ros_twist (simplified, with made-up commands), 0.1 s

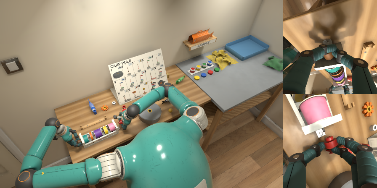R 421 29 53, 43 14 -89, 87 -32 37, 17, tips 0 -19 145, 12 21 147, -12 10 144. L 433 318 47, -3 -35 -94, 95 -30 8, 2, tips 0 12 145, 12 6 141, -12 -20 146. Base. Camera -314 307 1151, 59 -34 -73, -49 -87 0

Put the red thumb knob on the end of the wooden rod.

right_twist: {linear: {x: 0.003, y: 0.002, z: -0.008}, angular: {x: 0.00, y: 0.00, z: 0.00}}
right_gripper: {position: 0.003}
right_thumb: {thumb_x: 0.000, thumb_y: 0.000, thumb_z: 0.000}
right_index: {index_x: 0.000, index_y: -0.010, index_z: 0.001}
right_middle: {middle_x: 0.000, middle_y: 0.000, middle_z: 0.000}
left_twist: {linear: {x: 0.000, y: 0.000, z: 0.000}, angular: {x: 0.00, y: 0.00, z: 0.00}}
left_gripper: {position: 0.000}
left_thumb: {thumb_x: 0.000, thumb_y: 0.000, thumb_z: 0.000}
left_index: {index_x: 0.000, index_y: 0.000, index_z: 0.000}
left_middle: {middle_x: 0.000, middle_y: 0.000, middle_z: 0.000}
cmd_vel: {linear: {x: 0.000, y: 0.000}, angular: {z: 0.00}}
